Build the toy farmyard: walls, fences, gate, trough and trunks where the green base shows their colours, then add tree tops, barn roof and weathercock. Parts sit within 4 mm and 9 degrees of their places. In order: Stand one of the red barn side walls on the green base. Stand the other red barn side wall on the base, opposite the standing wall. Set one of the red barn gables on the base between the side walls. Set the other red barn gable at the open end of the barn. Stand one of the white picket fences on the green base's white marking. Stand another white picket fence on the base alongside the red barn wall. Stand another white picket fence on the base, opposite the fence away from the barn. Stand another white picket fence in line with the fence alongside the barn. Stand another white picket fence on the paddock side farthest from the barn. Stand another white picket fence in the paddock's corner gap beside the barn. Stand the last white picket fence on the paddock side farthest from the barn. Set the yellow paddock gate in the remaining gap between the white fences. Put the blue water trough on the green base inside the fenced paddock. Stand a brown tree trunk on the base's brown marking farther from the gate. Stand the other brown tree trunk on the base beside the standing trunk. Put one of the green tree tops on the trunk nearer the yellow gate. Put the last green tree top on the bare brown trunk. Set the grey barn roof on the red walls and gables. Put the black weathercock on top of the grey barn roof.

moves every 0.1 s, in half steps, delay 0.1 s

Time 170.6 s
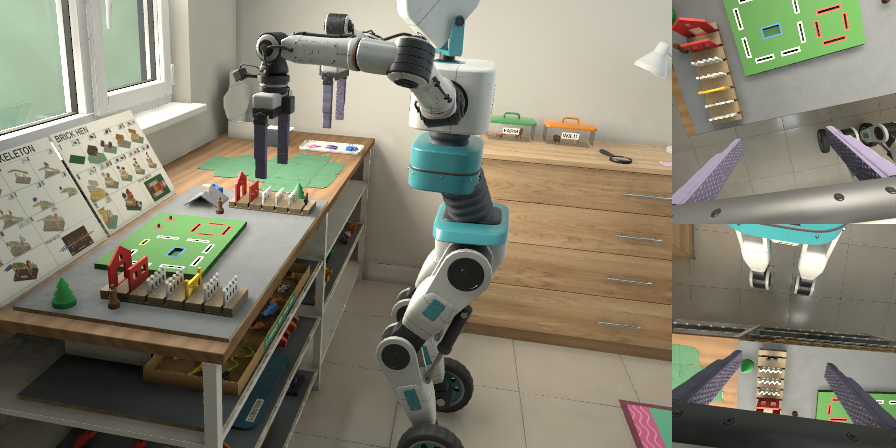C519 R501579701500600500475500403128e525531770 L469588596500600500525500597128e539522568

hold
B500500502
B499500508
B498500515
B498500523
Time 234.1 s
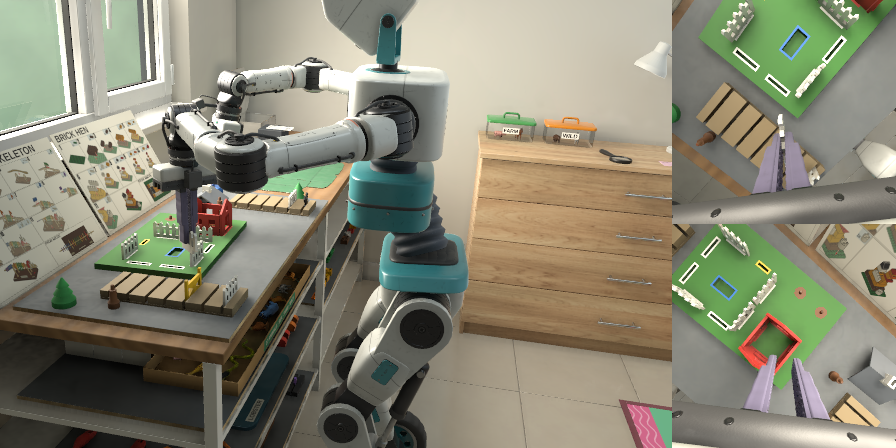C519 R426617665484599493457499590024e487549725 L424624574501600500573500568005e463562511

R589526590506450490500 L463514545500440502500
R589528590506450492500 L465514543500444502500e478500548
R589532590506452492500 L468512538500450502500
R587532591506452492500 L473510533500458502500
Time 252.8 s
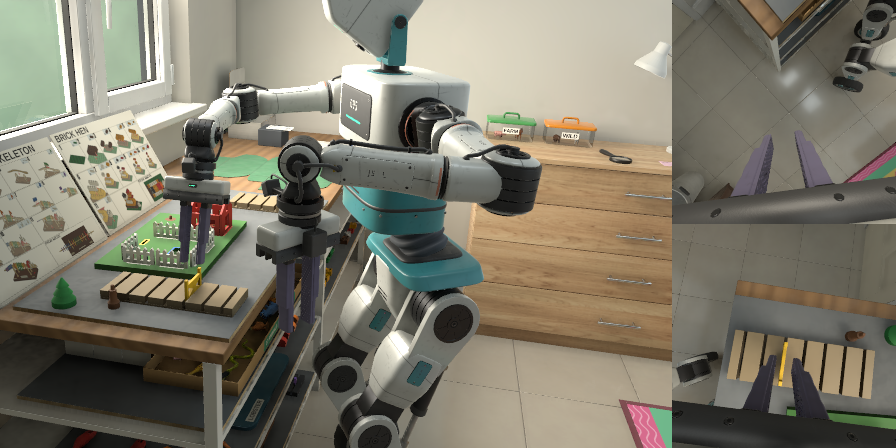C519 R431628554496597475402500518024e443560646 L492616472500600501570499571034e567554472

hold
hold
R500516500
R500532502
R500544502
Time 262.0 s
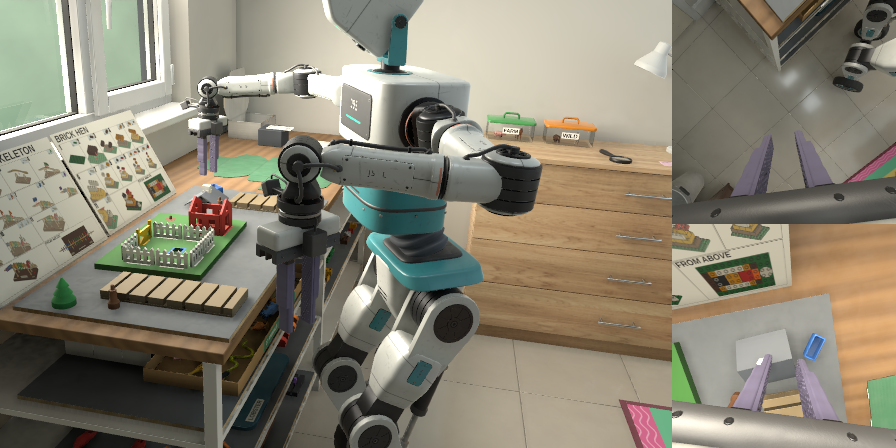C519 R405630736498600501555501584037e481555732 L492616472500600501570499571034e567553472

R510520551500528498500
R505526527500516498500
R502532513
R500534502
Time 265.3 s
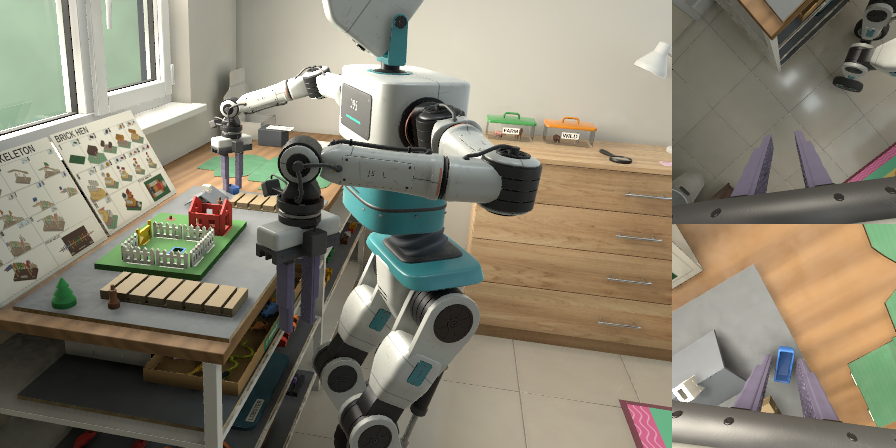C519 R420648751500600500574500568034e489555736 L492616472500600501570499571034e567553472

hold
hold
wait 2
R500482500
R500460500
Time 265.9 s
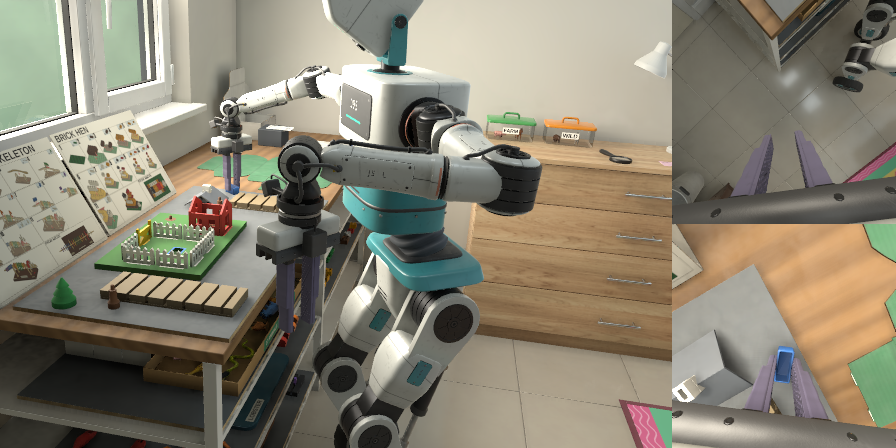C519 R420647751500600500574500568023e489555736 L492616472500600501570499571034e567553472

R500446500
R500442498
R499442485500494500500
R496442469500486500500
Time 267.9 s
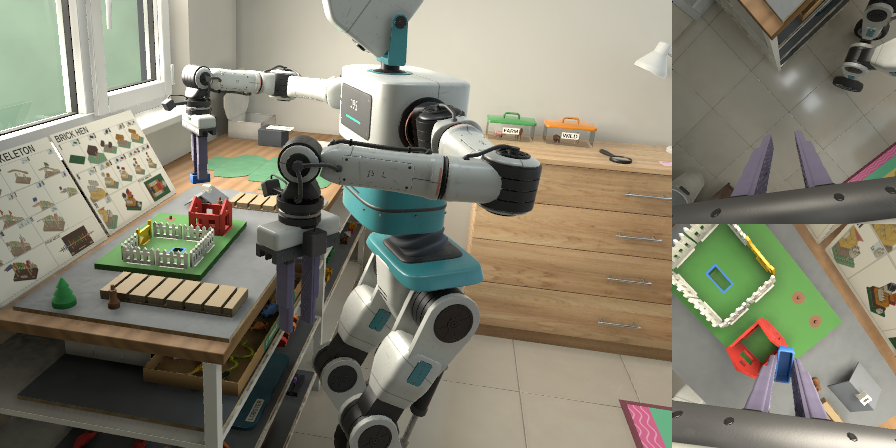C519 R412614661500600501442500582023e463556719 L492616472500600500570499571034e567554472

R489502388500446500500
R489508388500448500500
R489518388498448500500
R489528388498448502500
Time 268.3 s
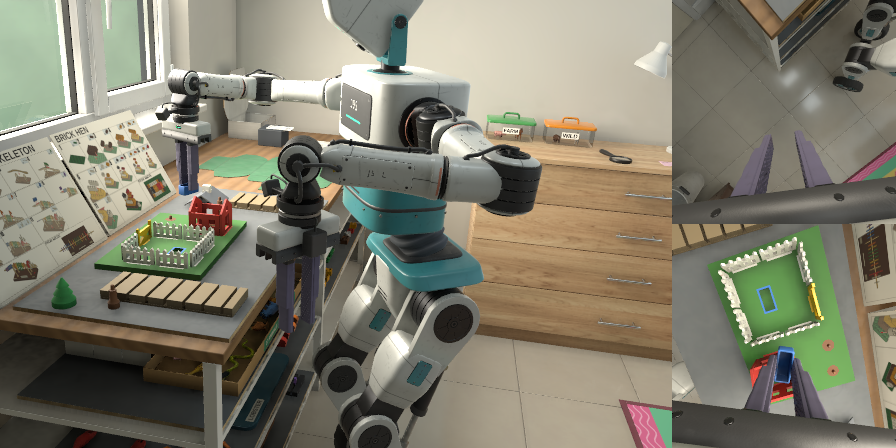C519 R410615637501600501415500552023e451558701 L492616472500600500570499571034e567554472

R490540396500452502500
R491550409500458502500
R493556433498470502500
R496560458498480502500
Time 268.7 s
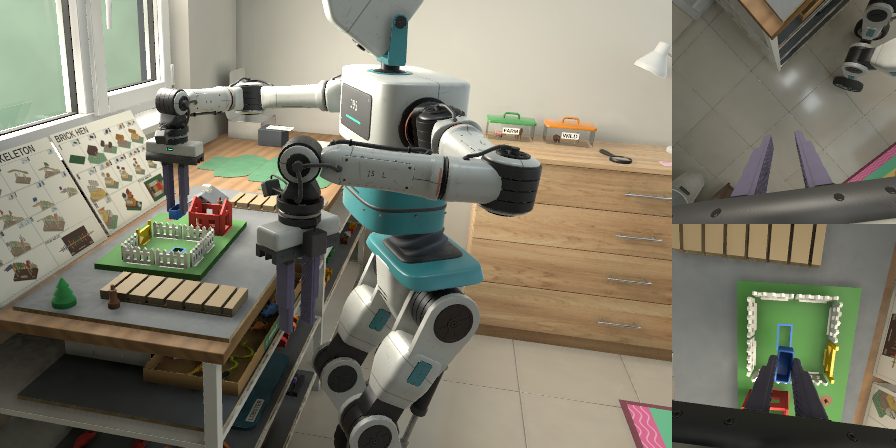C519 R409624615500600501402500520023e444561682 L492616472500600500570499571034e567554472

R497560483
R499556496
R500550500
R500542500
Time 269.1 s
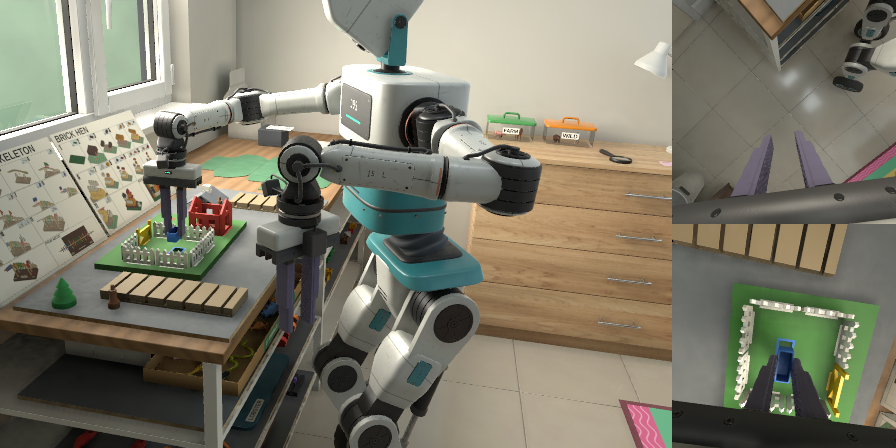C519 R408637611500600500401500514023e443567678 L492616472500600500570499571034e567554472

R500522500500500500500
R500506500
hold
hold
R500504500497500507500
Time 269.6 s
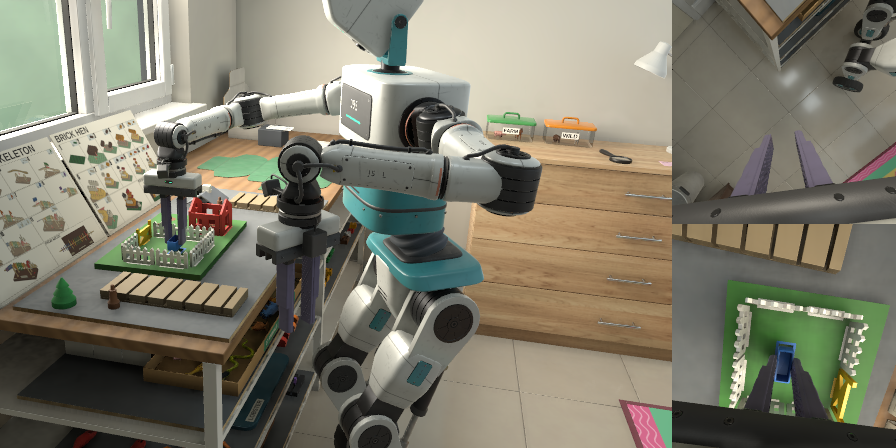C519 R408641611500600500401500514023e444569677 L492616472500600501570499571034e567554472

R500508498495500515500
R500510500495500517500
R500508500495500513500
R502508500
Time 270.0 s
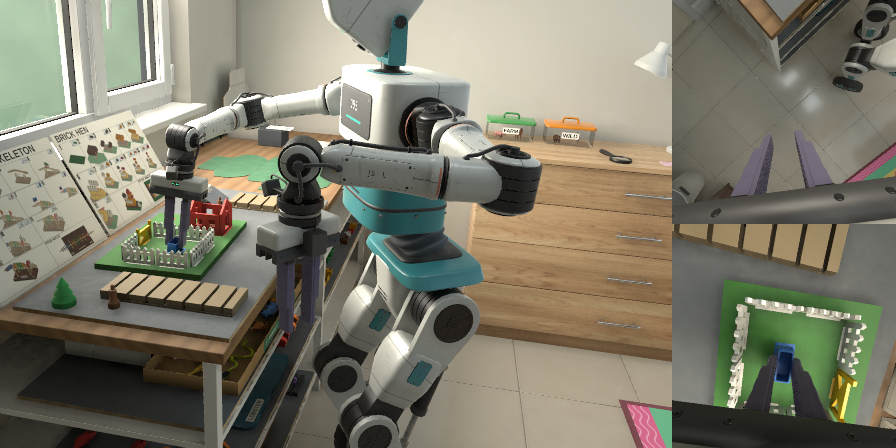C519 R408642611490599497402490514023e445570681 L492616472500600501570499571034e567554472

R502508500
R502506502
R504504503501500496500
R502504502505500487500
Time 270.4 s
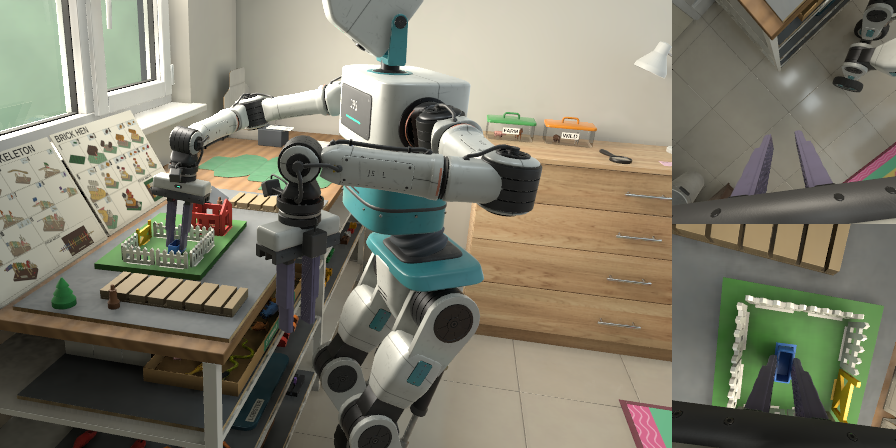C519 R408644611489599496402489514023e445571683 L492616472500600501570499571034e567554472

R498506500509500477500
R498512500505500483500
R500516500
R500512500
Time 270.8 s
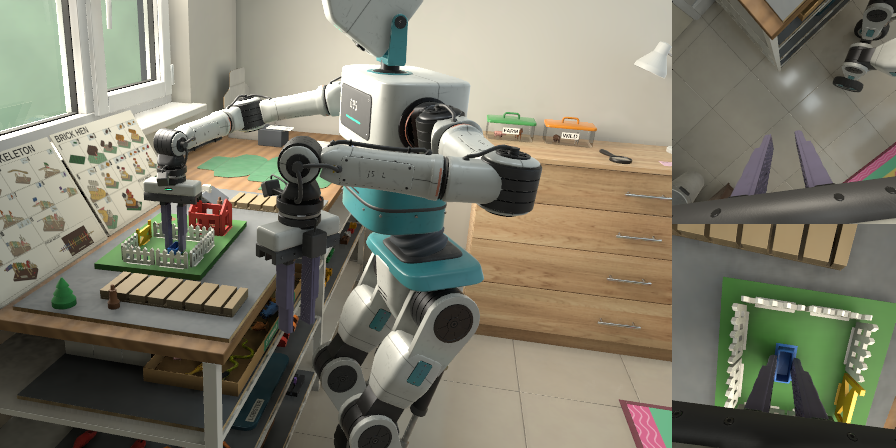C519 R408646611501600500401501514023e444571677 L492617472500600501570499571034e567554472

hold
hold
R500500500
hold
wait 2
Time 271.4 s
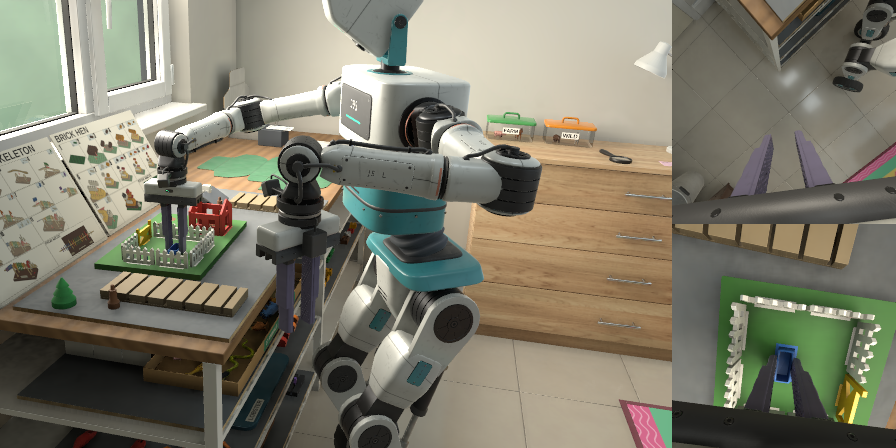C519 R408646611500600500401500514023e444572677 L492616472500600501570499571034e567554472

R500500500500500500514
hold
hold
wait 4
R498488500
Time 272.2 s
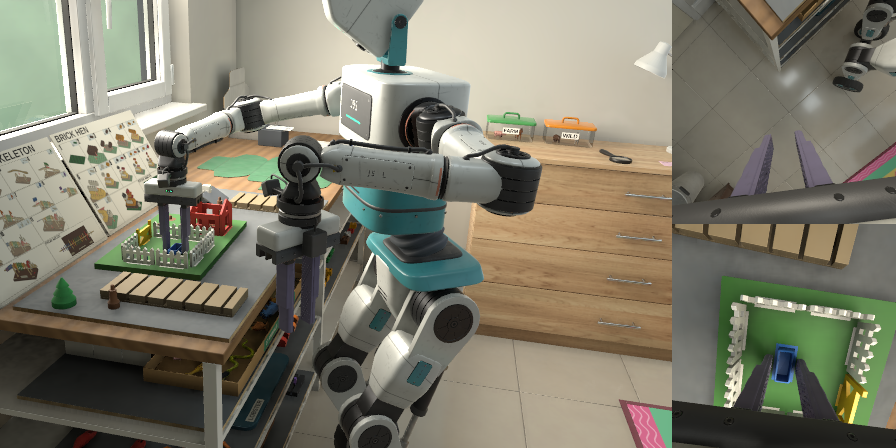C519 R408646611500600500401500514037e444572677 L492616472500600501570499571034e567554472

R500472500
R500454500
R500446500
R502440511
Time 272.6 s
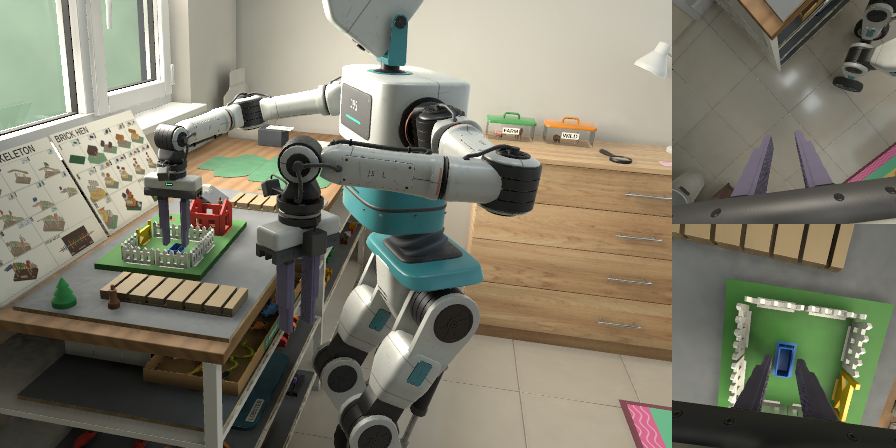C519 R408641612500600500401500514037e444569678 L492616472500600501570499571034e567554472

R505440525
R506440552
R510442575500502500497
R512448594
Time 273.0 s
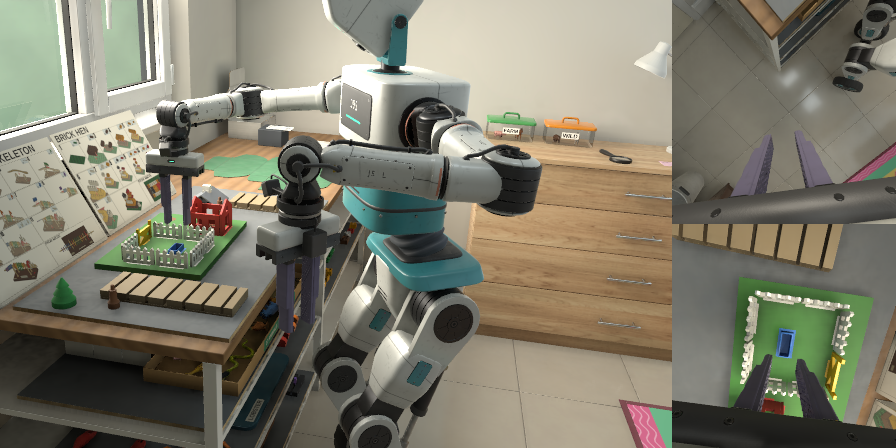C519 R409628617500600500401500514037e444563684 L492616472500600501570499571034e567554472

R514454605
R515466609500502498500
R517478611
R517490611502502498500
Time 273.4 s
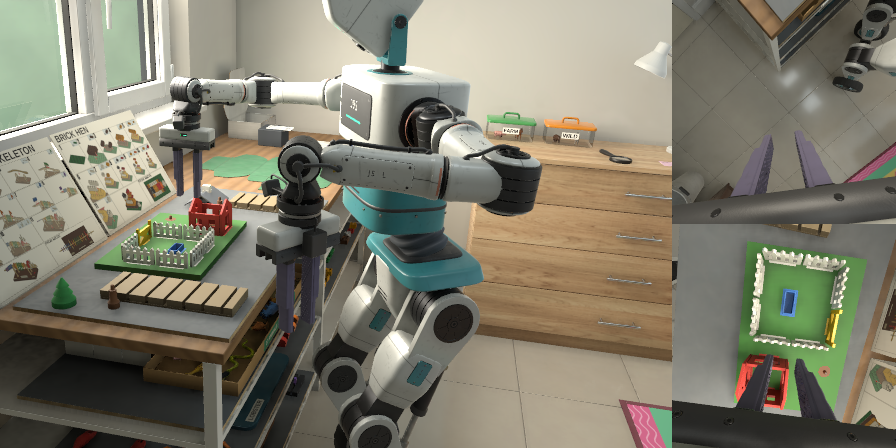C519 R412618639499600499401499516034e452559703 L492616472500600501570499571034e567554472

R515500609
R515510609500502498500
R515518611
R515526611
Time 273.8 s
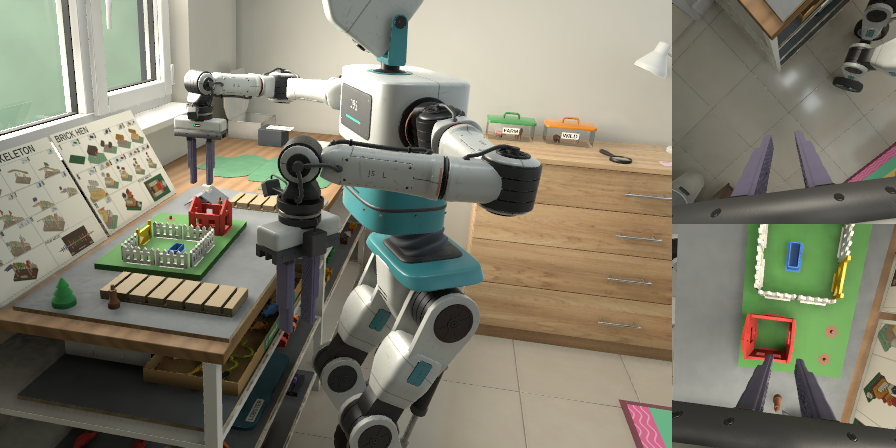C519 R415617664500600500401500517034e465558720 L492616472500600501570499571034e567554472

R515532609502502500500
R515536603
R513540592
R509542569500502498500
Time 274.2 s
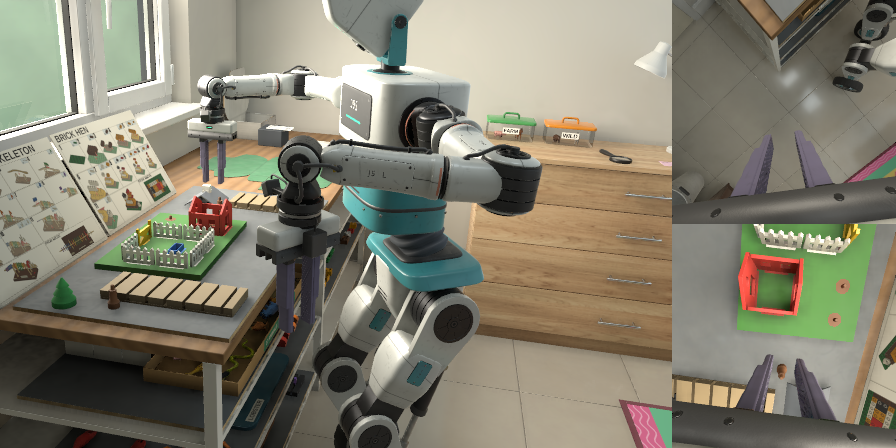C519 R418624687500600500402500518034e480556731 L492616472500600501570499571034e567554472

R505540546
R502536523
R500532508
R500520500
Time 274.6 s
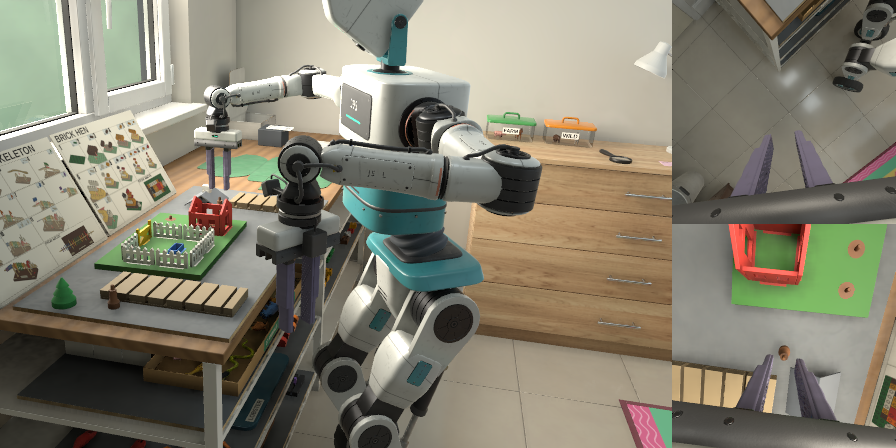C519 R419633699501600500402501519034e485556734 L492616472500600501570499571034e567554472

hold
hold
R500518498
R500536498
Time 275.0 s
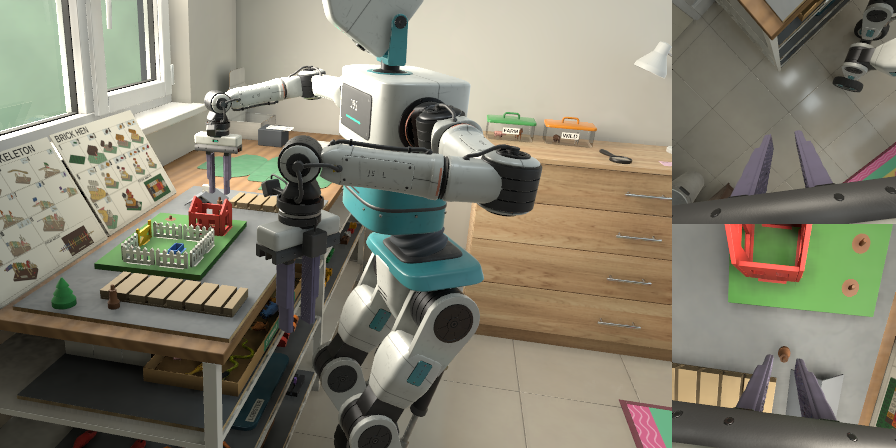C519 R419635699500600500402500519034e484556734 L492616472500600501570499571034e567554472

R500544500
R500540500500500502500
R500530500
R500518500
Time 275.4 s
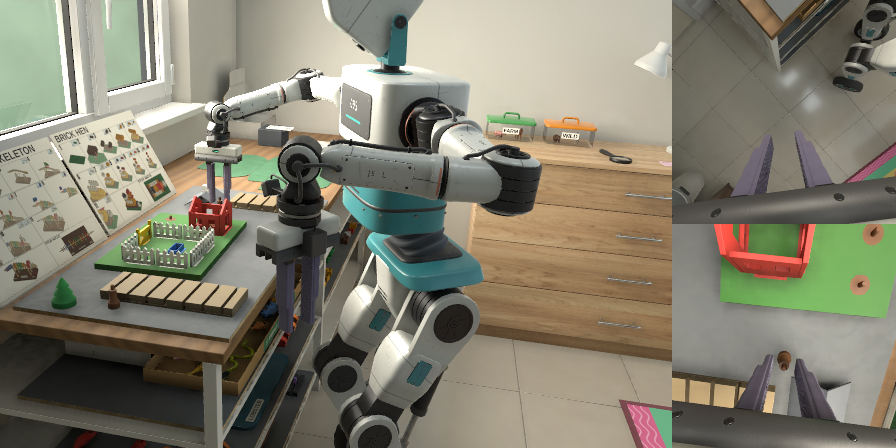C519 R419643698500600500402500519034e483558733 L492616472500600501570499571034e567554472

hold
R500502500
R500500500500500500466
hold
hold
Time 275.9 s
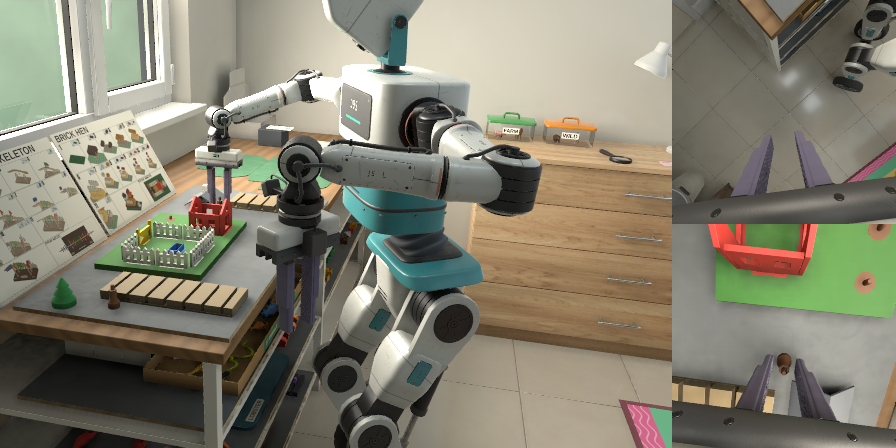C519 R419646698500600500402500519034e483558733 L492616472500600501570499571034e567554472

hold
hold
hold
hold
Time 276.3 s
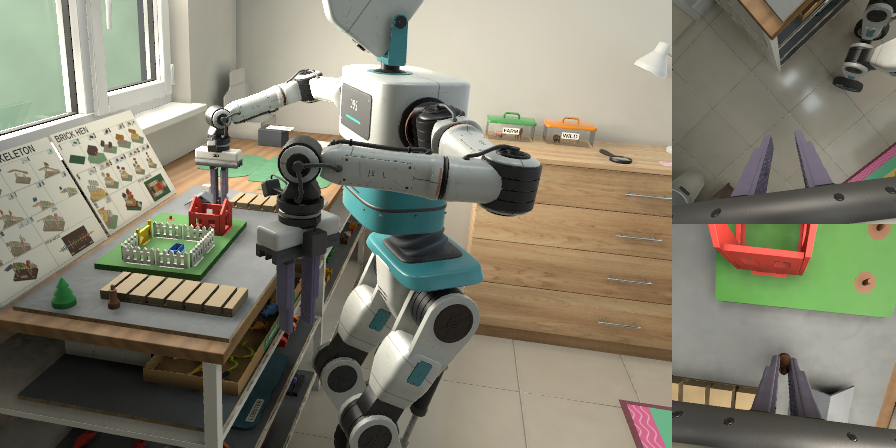C519 R419646698500600500402500519014e483558733 L492616472500600501570499571034e567554472

hold
R500488500
R498476498
R490470490500506500500
R476470479500512500500
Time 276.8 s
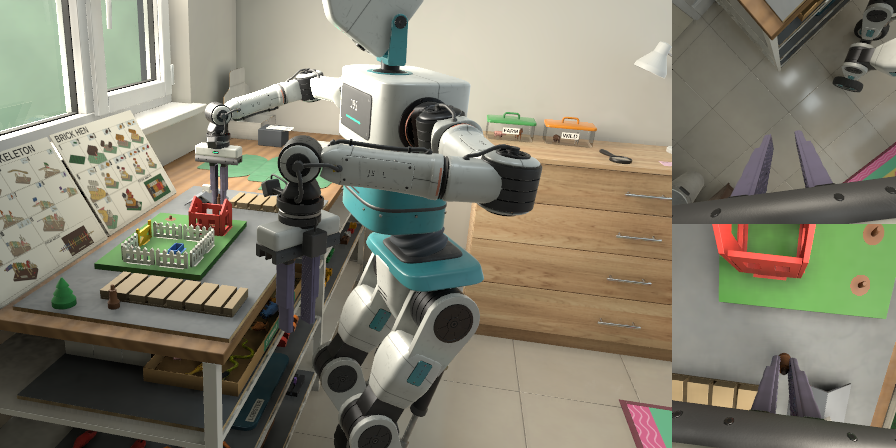C519 R419643698500600500402500519014e483558733 L492616472500600501570499571034e567554472

R457470459500522498500e454504475
R438472441500532500500e435510459
R424474430502538500500
R421482423502540500500
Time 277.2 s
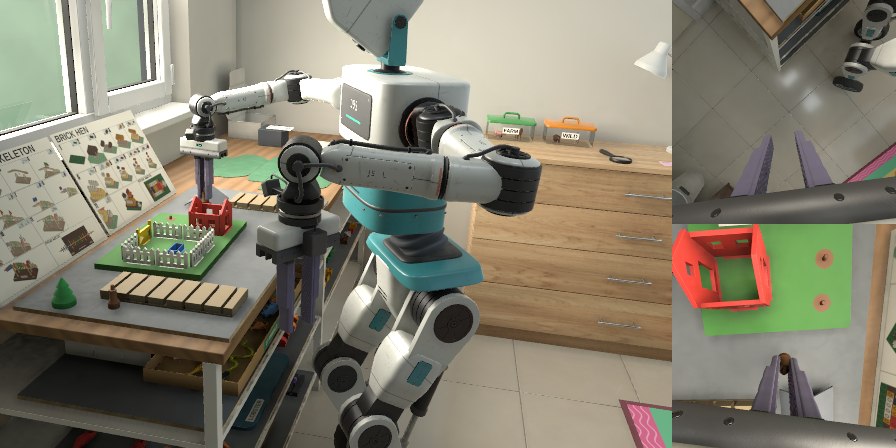C519 R408636688500600500407500538014e474559728 L492616472500600500570499571034e567554472

R421490425502538502500
R431498434500534502500
R450508452500526502500
R469514472500516502500
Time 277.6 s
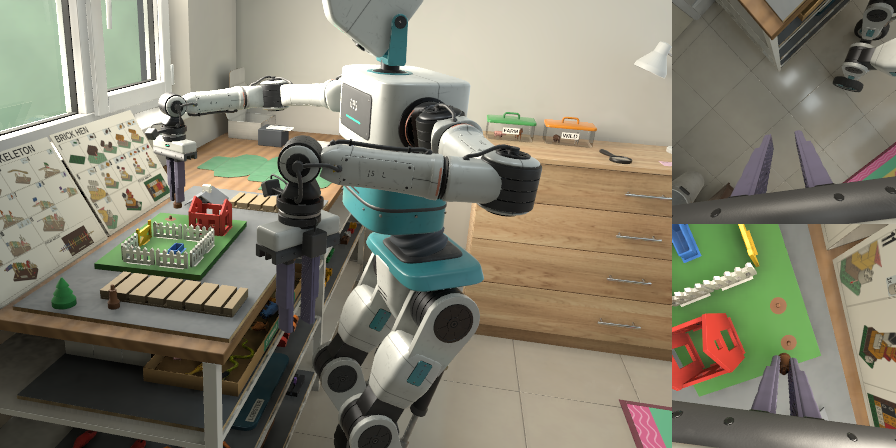C519 R393634672501600500421501561014e458563712 L492616472500600500570499571034e567554472

R484512487
hold
hold
R500500500500500500500
hold
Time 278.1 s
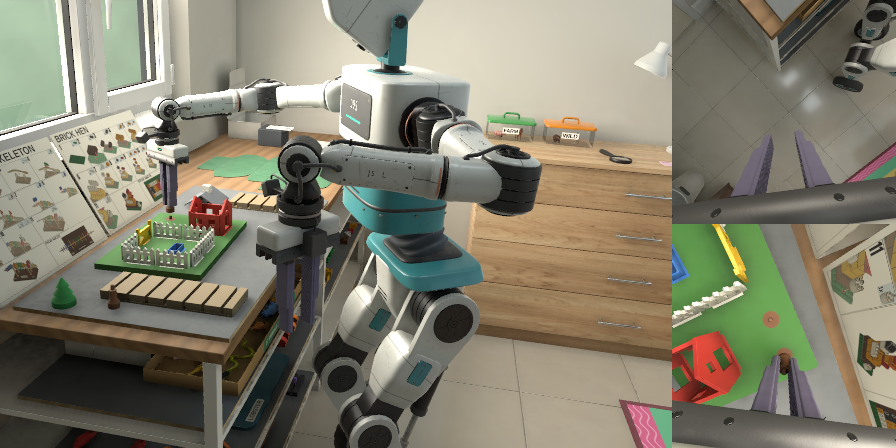C519 R390636670500600500424500565014e455564707 L492616472500600501570499571034e567554472

hold
R500508502
R500516502
R500520500
R500518500
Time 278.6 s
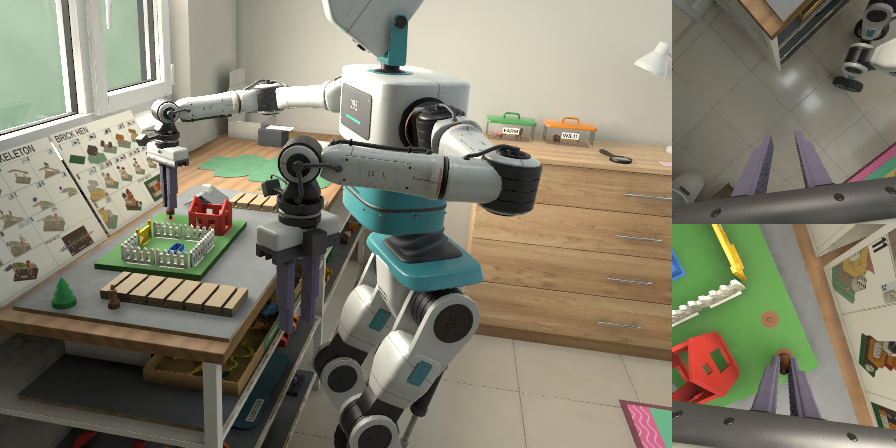C519 R390639670500600500424500565014e455565707 L492616472500600501570499571034e567554472

R500518500
R500518500
R500512500
hold
